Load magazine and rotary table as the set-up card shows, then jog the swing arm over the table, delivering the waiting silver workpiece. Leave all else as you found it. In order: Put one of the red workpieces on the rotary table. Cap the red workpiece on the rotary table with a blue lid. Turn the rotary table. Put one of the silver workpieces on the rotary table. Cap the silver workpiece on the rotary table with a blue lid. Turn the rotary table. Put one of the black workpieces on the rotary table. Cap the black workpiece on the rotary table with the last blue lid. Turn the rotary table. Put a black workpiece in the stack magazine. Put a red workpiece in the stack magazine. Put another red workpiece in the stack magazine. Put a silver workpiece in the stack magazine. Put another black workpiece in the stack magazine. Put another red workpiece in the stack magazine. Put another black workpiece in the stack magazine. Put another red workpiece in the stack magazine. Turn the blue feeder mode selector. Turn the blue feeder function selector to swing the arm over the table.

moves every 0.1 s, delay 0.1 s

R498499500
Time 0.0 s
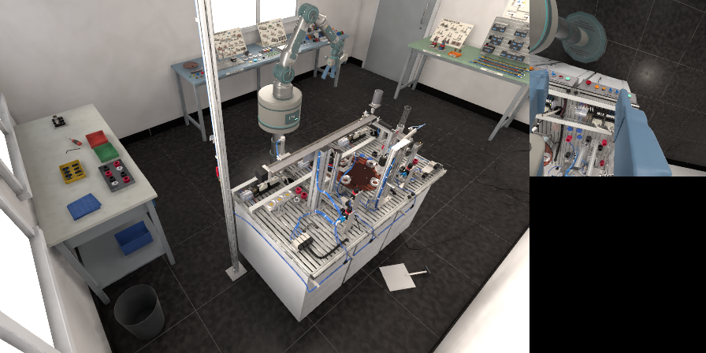C543 R640759824500600500579500562090e575632790

B500503500
B499509500
B498518500
B497528500
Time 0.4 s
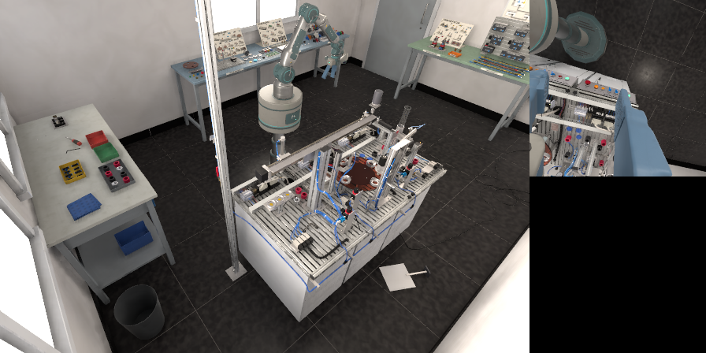C543 R642758827500600500579500562090e578632793

B496537500
B495544499
B494551499
B493556500
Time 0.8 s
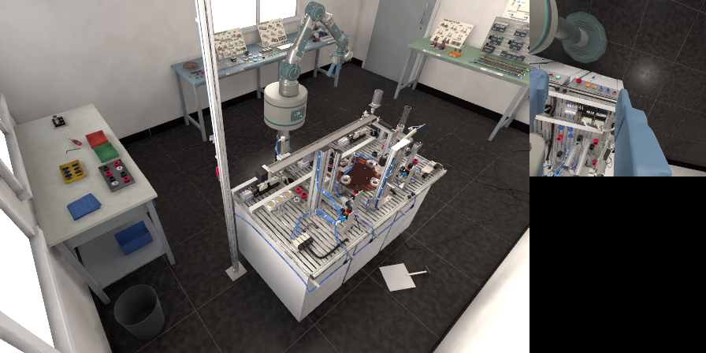C543 R656759840500600500579500562090e592632806

B493560500
B493563499
B493565499
B492565500
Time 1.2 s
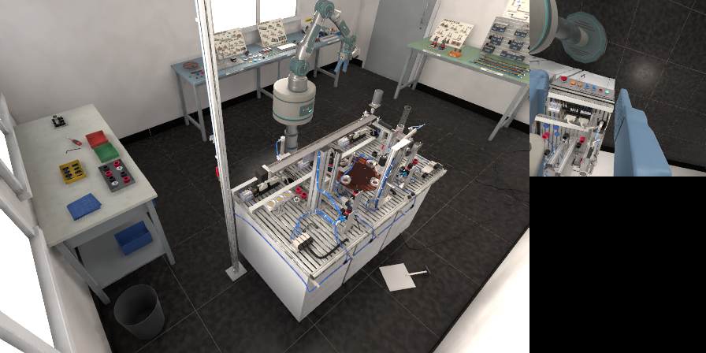C543 R676759859500600500579500562090e611632825

B492563500
B493559500
R498498499 B494555500
B495550499
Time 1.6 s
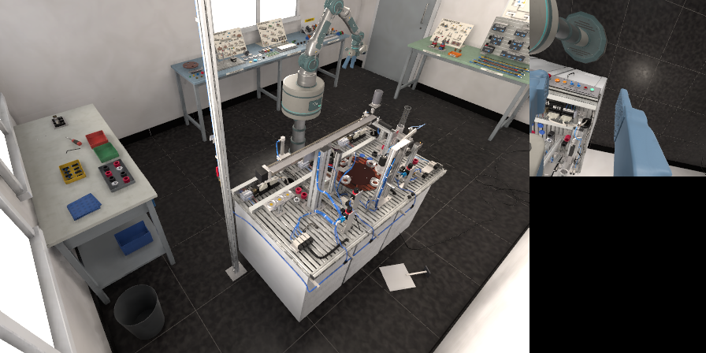C543 R694759878500600500579500562090e630632843

B495543499
B496535500
B497526500
B498517500
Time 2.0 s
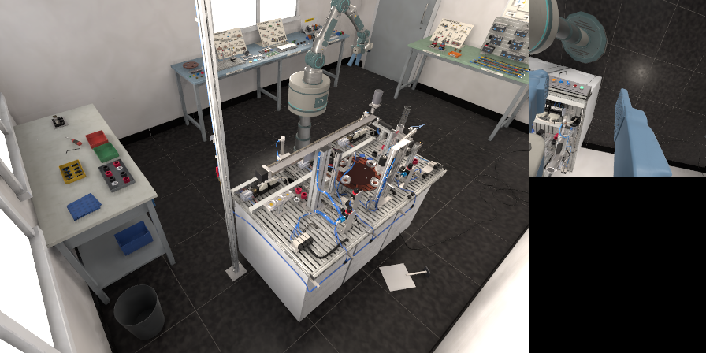C543 R706759889500600500579500561090e641632854

B499508500
hold
hold
hold
